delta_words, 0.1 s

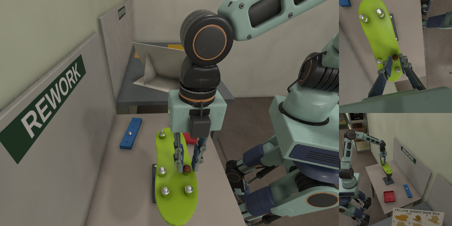R 51 338 270, 0 100 0, 99 0 10, 25. Base. Camera 576, 1 58 81, 100 -2 0

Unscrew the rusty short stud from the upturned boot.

R down 1 cw 27 B500500500
